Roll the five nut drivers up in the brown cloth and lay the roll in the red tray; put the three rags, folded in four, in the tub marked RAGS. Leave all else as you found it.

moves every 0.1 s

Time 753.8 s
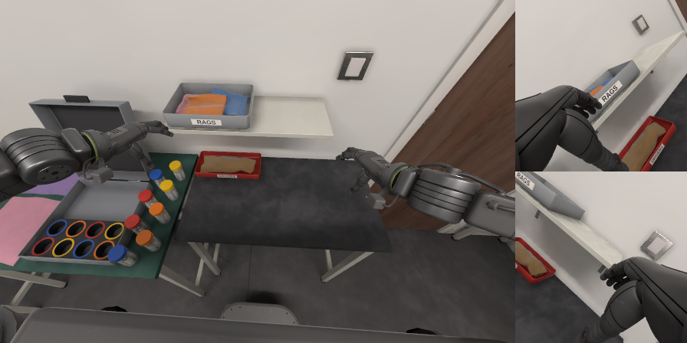C551 R559594331481593531485466593079t512493604i518586605m503585605r489586602l476585587e631553251 L441582341528590535461544419079t512507604i518415605m503414605r489415602l477415588e373548249

hold
hold
hold
hold
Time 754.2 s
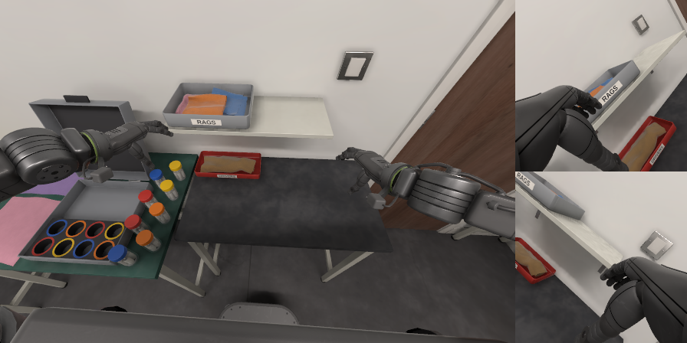C551 R559594331481593532485466593079t512493604i518586605m503585605r489586602l476585587e631553251 L441582341528590535461544419079t512507604i518415605m503414605r489415602l477415588e373548249

done
